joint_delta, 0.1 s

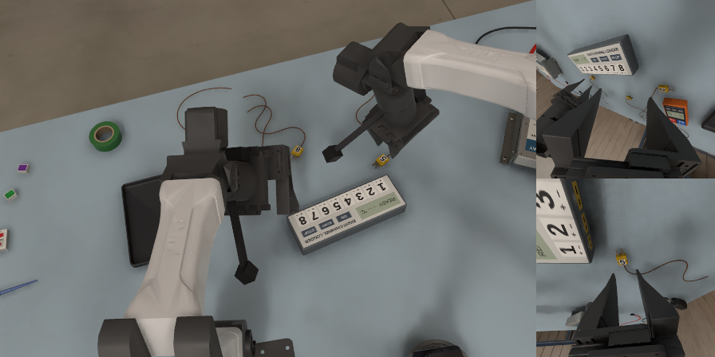R joints 41 40 68 76 109 102, 393 -26 887, 16 -29 -94, 87 49 -1, 34. L joints 7 -23 134 42 63 -1, 279 195 944, 35 -50 -80, 33 86 -39, 75. Camera -81 196 1670, 50 0 -87, -14 -99 -8

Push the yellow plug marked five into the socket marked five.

R500500500500500500501 L547487527460502381500
